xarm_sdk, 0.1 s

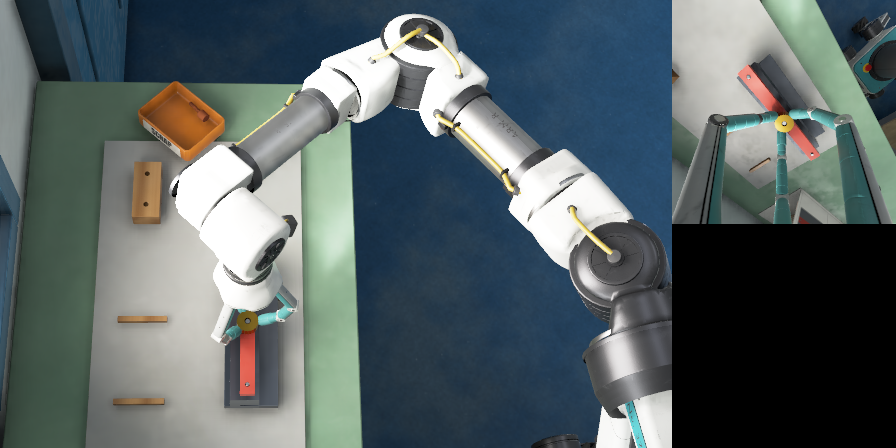R 470 -313 93, 0 0 -100, -24 97 0, 24, tips 0 -17 198, 17 6 199, -19 7 199. Base. Camera 540 180 1544, -13 -39 -91, -98 18 7
arm.set_servo_cartesian([469.9, -312.9, 92.6, 179.8, 0.2, -166.0])
arm.set_gripper_position(118)
arm.move_thumb(0.0, -17.3, 197.7)
arm.move_index(16.7, 6.2, 198.8)
arm.move_middle(-19.4, 6.6, 199.0)
base.move(0.0, 0.0, 0.0)

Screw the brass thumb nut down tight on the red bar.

arm.set_servo_cartesian([469.6, -311.8, 93.1, 179.8, 0.1, -166.4])
arm.set_gripper_position(130)
arm.move_thumb(0.0, -18.8, 197.9)
arm.move_index(16.6, 7.9, 198.6)
arm.move_middle(-20.9, 6.5, 198.9)
base.move(0.0, 0.1, 0.0)
